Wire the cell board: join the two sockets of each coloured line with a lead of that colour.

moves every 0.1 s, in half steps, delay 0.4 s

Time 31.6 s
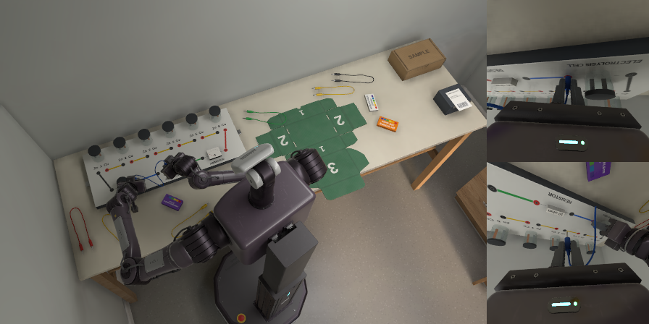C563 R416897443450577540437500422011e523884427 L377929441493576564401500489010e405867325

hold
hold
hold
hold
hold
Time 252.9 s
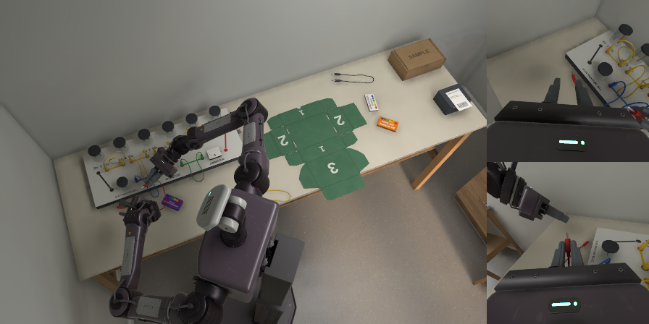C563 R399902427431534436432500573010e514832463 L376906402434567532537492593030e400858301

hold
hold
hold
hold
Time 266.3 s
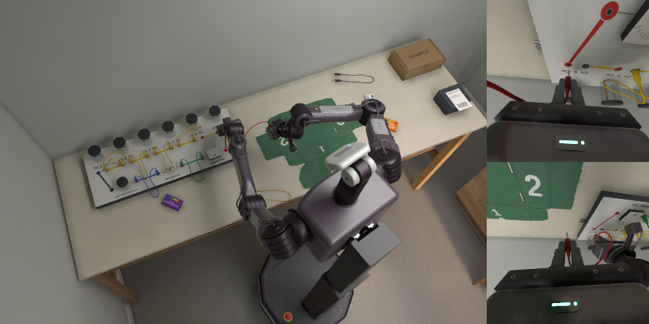C563 R527896488464577553418500443011e624846471 L476922508477577560407500464011e506875385

L499508497
L501508496
hold
hold
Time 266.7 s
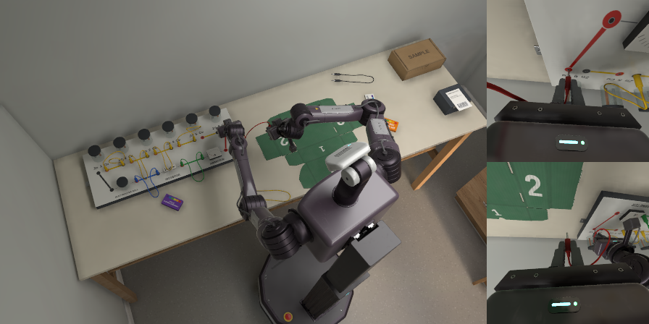C563 R527896488464577553418500443011e624846471 L476925507477577560407500464011e506876385

L498508496
L498516496
L499528494
L499538494
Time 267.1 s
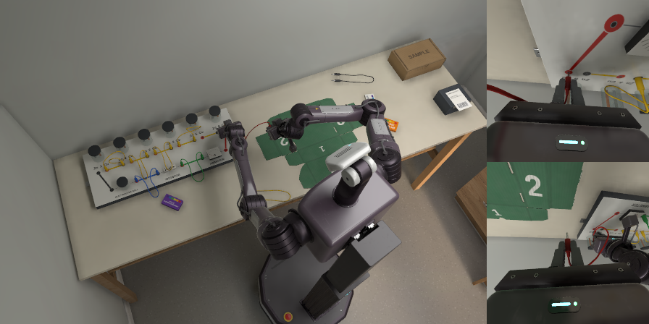C563 R527896488464577553418500443011e624846471 L476926508477576560407500464011e506875385

L499536494
L500540493
L500540493
hold
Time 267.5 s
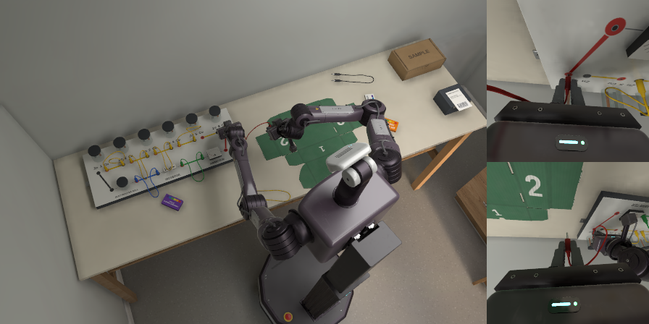C563 R527896488464577553418500443011e624846471 L476928508477575561407500464011e507875386

L500520493
L500512493
L500502493
L500494493
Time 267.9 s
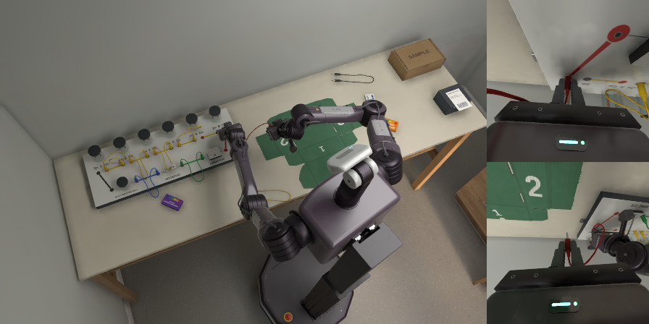C563 R527896487464577553418500443011e624846471 L476930508476574562407500464011e507875386

L500492493
hold
hold
L501494496
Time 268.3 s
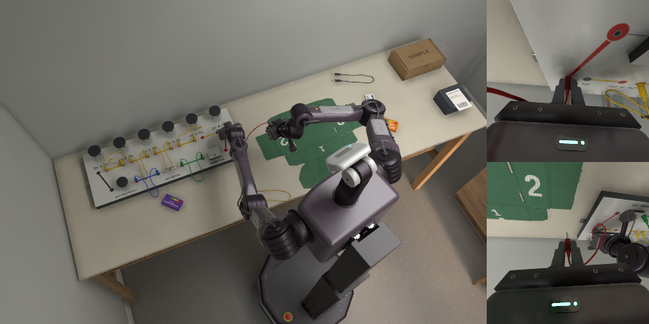C563 R526897488464577553418500443011e624846471 L476930508477576561407500464011e507875386

L501496496500500500510
L501498496500500500509
hold
hold
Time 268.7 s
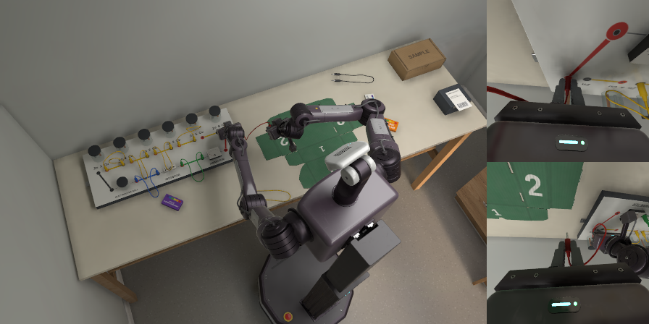C563 R527896488464577553418500443011e624846471 L476930508477577560407500464011e507875386

hold
hold
L499496494
L501486491
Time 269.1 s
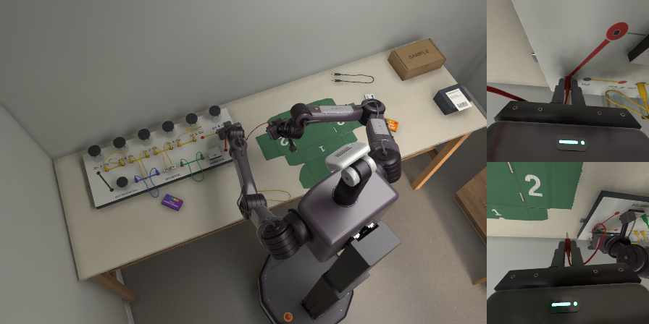C563 R527896488464577553418500443011e624846471 L476930508477576560407500464019e507875386

L506472485
L510444475
R493498495 L510422461
R468502490 L498426446
R437506486500498500500 L479444432499502502500
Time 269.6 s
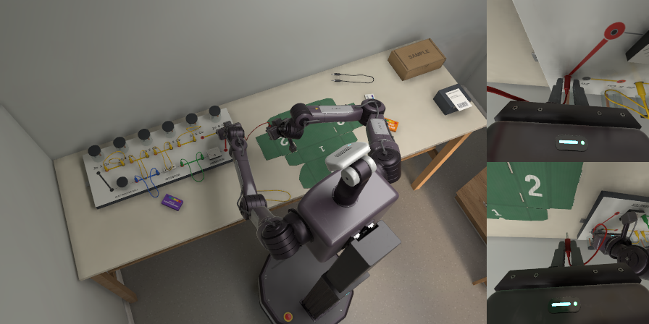C563 R527896488464577553418500443011e624846471 L476928507477577560407500464020e507877384

R406510482500496500500 L445470410495512514500
R387512478500496500500 L421488385490526529507
R382514475e395498479 L408494372482542544500
R383514476502498501500e397492473 L409492370476552556500
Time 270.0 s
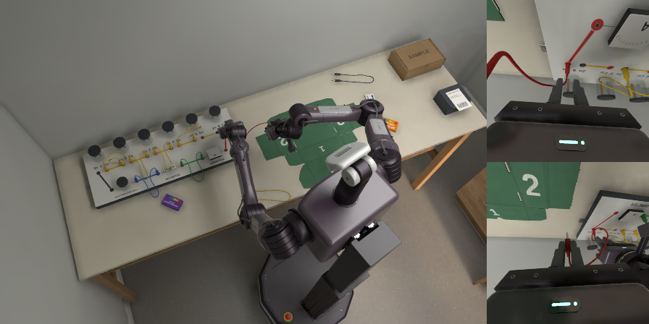C563 R522897487464577553418500443011e617847471 L477913498477576560407500464020e506883374

R389514478e403492465 L424494378472558563500
R400520480e411492461 L442494390467560562500
R431536487e438496467 L457492403465558561500e428466410
R463550494 L469494414464556560500
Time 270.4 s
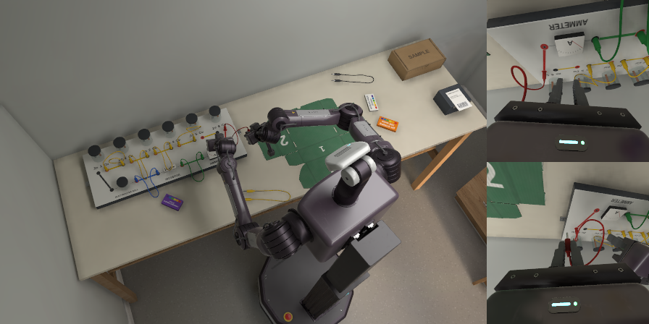C563 R497900483463577552419500442011e594847466 L460910473471576559405472489020e498889353

R488560499 L485494422461556561500
R502564501 L500494432459556559500
R506552499 L518494445458556558500
R504534501 L530492455457554556500
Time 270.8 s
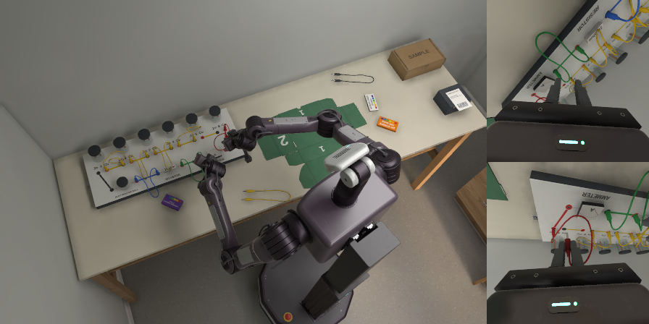C563 R478907479463577552419501441011e579847459 L448909449461573556434436538027e483882331

R503518499 L534492458456552554500
R504506498 L530492460453552555500
L523494467448550554500
L513496477451548551500
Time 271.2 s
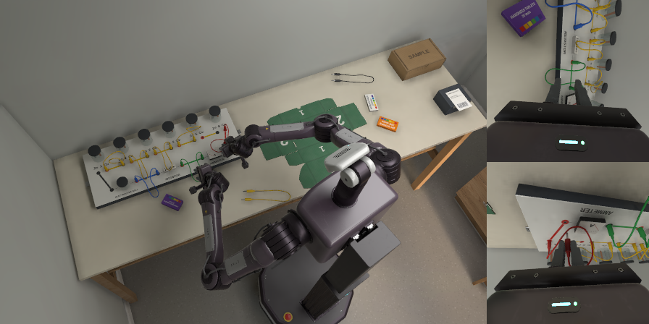C563 R476920480462577552419500441011e579851457 L449907436451570552491437577027e469867318

L507498490461538539500
L502500497472526527500
L503500499484514513500
hold
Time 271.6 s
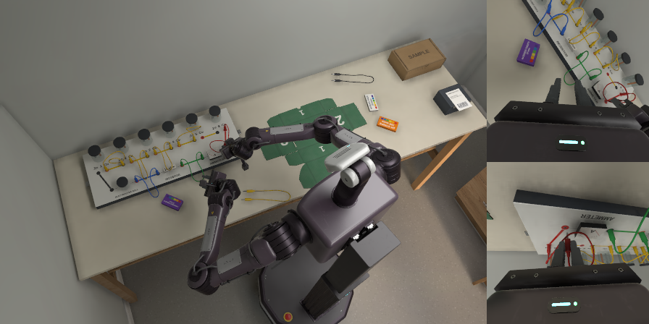C563 R476922479462577552419500441011e579851457 L454906428442566547543476587027e462854317

hold
L504500498
hold
L503498499
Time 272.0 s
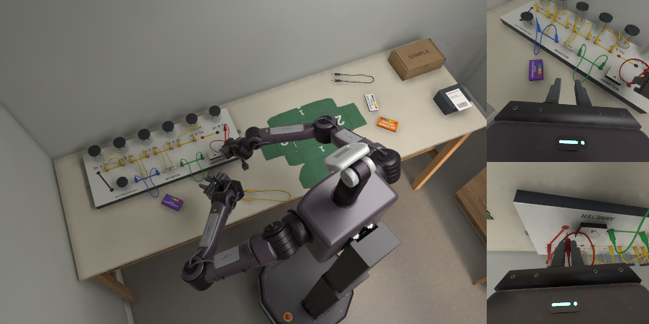C563 R476922479462577552419500441011e579851457 L454906427439565546560500580027e460852319

hold
hold
R504498501 L504498501
R507498505 L506498502
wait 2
